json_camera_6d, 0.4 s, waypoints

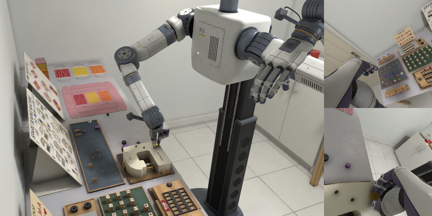R -28 157 1365, -4 88 48, 27 -45 85, 16, tips 15 30 125, 24 61 126, 6 61 126, -10 40 66, -21 39 59. L 277 -44 781, -4 88 48, 85 -22 48, 96, tips 15 12 123, 21 -106 124, 4 -106 125, -13 -107 122, -28 -104 102. Base. Camera 859, 4 -88 -48
{"right": {"position": [-0.028, 0.157, 1.365], "rotation": [-0.961, -0.162, 0.225, 0.274, -0.451, 0.849], "gripper": 0.016, "thumb": [0.015, 0.030, 0.125], "index": [0.024, 0.061, 0.126], "middle": [0.006, 0.061, 0.126], "ring": [-0.010, 0.040, 0.066], "little": [-0.021, 0.039, 0.059]}, "left": {"position": [0.277, -0.044, 0.781], "rotation": [-0.527, -0.425, 0.736, 0.849, -0.221, 0.480], "gripper": 0.096, "thumb": [0.015, 0.012, 0.123], "index": [0.021, -0.106, 0.124], "middle": [0.004, -0.106, 0.125], "ring": [-0.013, -0.107, 0.122], "little": [-0.028, -0.104, 0.102]}, "base": [0.000, 0.000, 0.000]}

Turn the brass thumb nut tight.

{"right": {"position": [-0.028, 0.157, 1.365], "rotation": [-0.926, -0.209, 0.313, 0.375, -0.431, 0.821], "gripper": 0.000, "thumb": [0.016, 0.039, 0.122], "index": [0.023, 0.055, 0.124], "middle": [0.006, 0.057, 0.123], "ring": [-0.010, 0.040, 0.062], "little": [-0.021, 0.039, 0.056]}, "left": {"position": [0.277, -0.043, 0.781], "rotation": [-0.527, -0.425, 0.736, 0.849, -0.222, 0.480], "gripper": 0.096, "thumb": [0.015, 0.012, 0.123], "index": [0.021, -0.106, 0.124], "middle": [0.004, -0.106, 0.125], "ring": [-0.013, -0.107, 0.122], "little": [-0.028, -0.104, 0.102]}, "base": [0.000, 0.000, 0.000]}
